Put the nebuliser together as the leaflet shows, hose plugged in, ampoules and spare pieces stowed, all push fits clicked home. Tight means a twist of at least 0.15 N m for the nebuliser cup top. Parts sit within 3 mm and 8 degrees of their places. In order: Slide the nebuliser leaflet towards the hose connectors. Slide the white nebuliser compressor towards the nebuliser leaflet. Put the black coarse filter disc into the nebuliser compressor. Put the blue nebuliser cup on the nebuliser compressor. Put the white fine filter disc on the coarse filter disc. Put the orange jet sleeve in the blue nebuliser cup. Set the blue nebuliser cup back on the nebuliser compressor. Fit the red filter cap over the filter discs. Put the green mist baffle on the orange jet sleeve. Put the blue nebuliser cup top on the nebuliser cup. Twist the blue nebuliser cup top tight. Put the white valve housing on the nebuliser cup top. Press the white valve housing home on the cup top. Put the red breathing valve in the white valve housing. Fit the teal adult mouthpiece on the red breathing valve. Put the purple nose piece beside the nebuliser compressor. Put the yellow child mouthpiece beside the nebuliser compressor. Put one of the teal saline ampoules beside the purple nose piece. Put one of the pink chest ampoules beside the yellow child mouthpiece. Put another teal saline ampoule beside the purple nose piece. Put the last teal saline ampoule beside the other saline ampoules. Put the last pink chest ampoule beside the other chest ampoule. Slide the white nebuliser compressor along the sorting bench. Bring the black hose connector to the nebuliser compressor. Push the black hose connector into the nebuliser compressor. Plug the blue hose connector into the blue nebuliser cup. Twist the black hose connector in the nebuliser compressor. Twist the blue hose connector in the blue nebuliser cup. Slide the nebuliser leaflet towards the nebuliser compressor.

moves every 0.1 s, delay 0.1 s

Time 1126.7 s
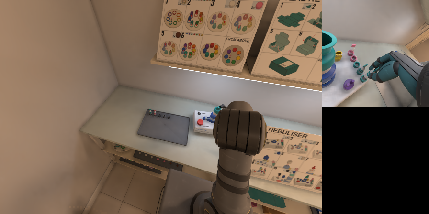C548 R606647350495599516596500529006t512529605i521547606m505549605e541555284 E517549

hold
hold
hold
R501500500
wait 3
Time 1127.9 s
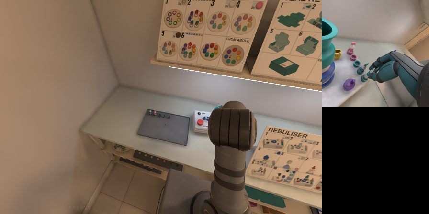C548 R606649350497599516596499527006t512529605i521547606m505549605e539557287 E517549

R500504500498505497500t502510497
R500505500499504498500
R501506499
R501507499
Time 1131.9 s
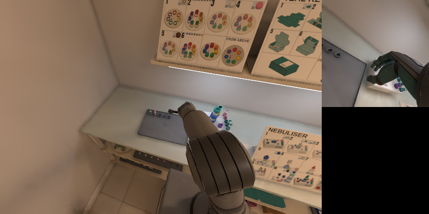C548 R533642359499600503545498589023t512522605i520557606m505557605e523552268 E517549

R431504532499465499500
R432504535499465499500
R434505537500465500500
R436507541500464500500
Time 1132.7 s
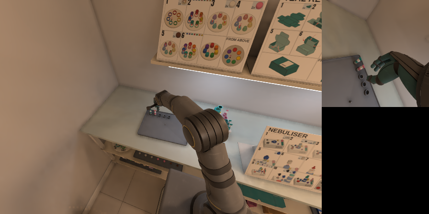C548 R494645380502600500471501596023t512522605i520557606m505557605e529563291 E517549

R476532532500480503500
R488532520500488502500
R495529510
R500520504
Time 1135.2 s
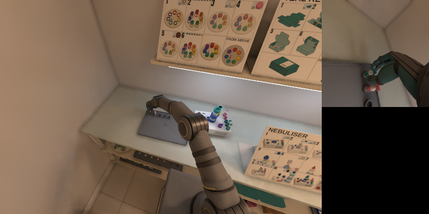C548 R483668392500600500446500584023t512522605i520557606m505557605e531588307 E517549

hold
hold
hold
Rt500505500i500495500m500497500
Rt500507500i500493500m500494500
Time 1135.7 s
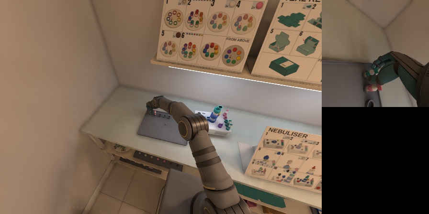C548 R483669392500600500446499584022t512522605i520557606m505557605e531589308 E517549

Rt500507500i500493500
Rt500507499i500492499m500494499
Rt500506499i500493499m500494499
Rt500501500i500498500m500495500
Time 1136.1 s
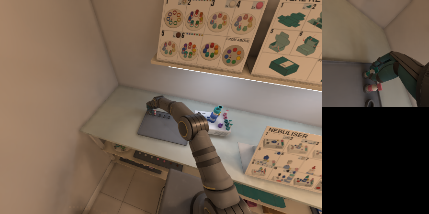C548 R483669392500600500446499584010t512528605i520550606m505551605e531589308 E517549

Rt501503499i499497499m500500499
Rt502508498i499496499m500499499
R501498500
R501488499
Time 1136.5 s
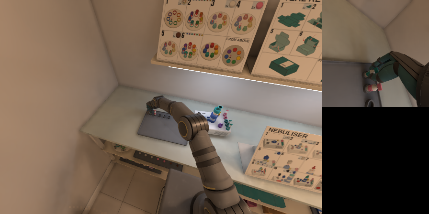C548 R483669392500600500446499584008t512528605i521548606m505549605e531589308 E517549

R502475498500499500500t501507498i499496498
R507459493500497500500i498495498
R514448486500495499500
R524443477501493499500m500497499
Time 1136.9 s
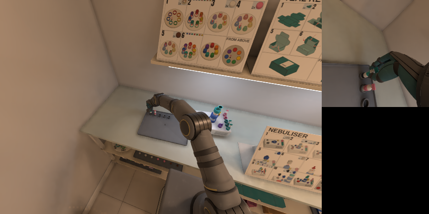C548 R484661391500600501445499584007t512529605i521549606m506550605e532585307 E517549

R532444470501491499500
R540448466500491499500t501508497i499494498
R546452464500492499500t502509497
R551457464500494499500
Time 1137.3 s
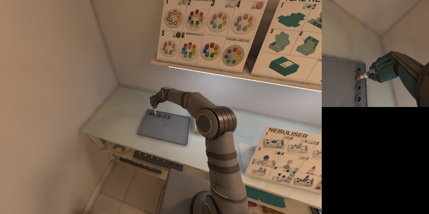C548 R493644383500600502438499579007t512529605i520549606m506549605e542569299 E517549

R554460463500495499500m499497498
R558464464
R560468465
R562471467
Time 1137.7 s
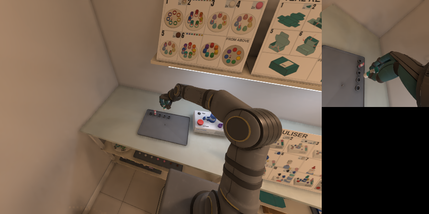C548 R506633372501600503434499576006t512530604i521548606m505549605e551558287 E517549

R564474468499500500500
R566477470499502500500
R568480472499503500500
R570483474499504500500
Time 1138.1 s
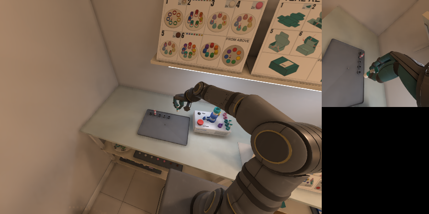C548 R526625362501600503435499576006t512530604i521549606m505549604e557550273 E517549

R571485476499504500500
R572488478499505500500
R573490481499506500500
R574494483499506500500
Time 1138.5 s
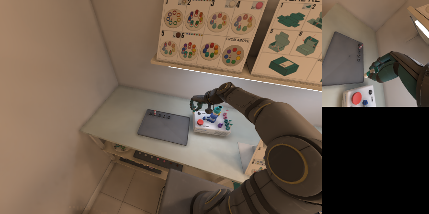C548 R548620355502600502439499579006t512530604i521549606m505549604e556547263 E517549

R575497487499506500500
R576502491499506501500
R576506495499506501500
R575512500499506501500
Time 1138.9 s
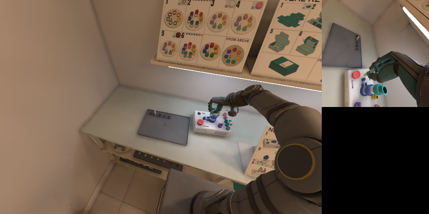C548 R571620351501600501444499583006t512530604i521549606m505549604e560547261 E517549

R573517505499505500500
R569524512
R564531518500500500500
R555539525500497500500
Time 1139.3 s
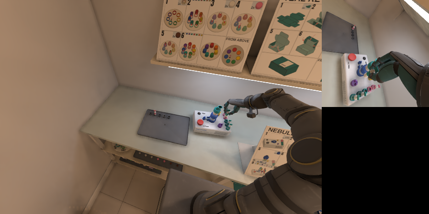C548 R593625353500600500448500585006t512530604i521549606m505549604e572553265 E517549

R545544529500495500500t501508498i498493498m501498500
R531546529500494500500
R519545525500493500500
R509539516
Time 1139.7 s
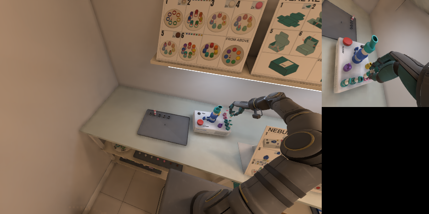C548 R607638361499600500444500583007t512529605i520548606m506549605e586566275 E517549

R503531509500497499500
R501519504
R500510501
hold
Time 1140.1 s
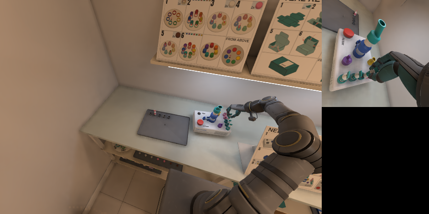C548 R609648364500600500441500580007t512529605i520548606m506549605e590575281 E517549

hold
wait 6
R499500500
hold
hold
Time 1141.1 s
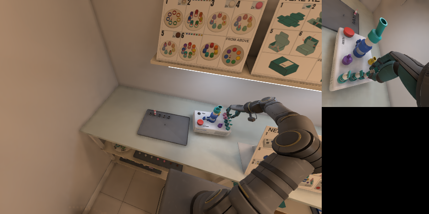C548 R609648364500600500441500581007t512529605i520548606m506549605e590575281 E517549

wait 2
R500500500500501501500
R500502500501502502500
R500503500501504503500
R500504499501505504500
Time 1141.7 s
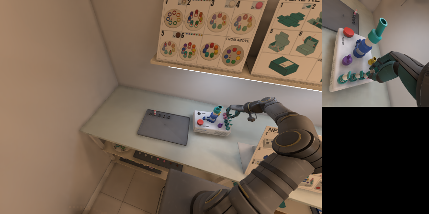C548 R608648364499600500441500581007t512529605i520548606m506549605e590575281 E517549

R500504499501505504500
R500504499501504503500
R500505500501503502500
R499505500
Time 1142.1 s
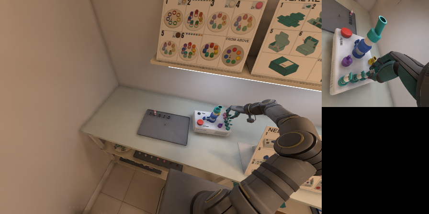C548 R608650364495600501446497584007t512529605i520548606m506549605e591576280 E517549

R499507500
R500507500
R500509500
R500509500
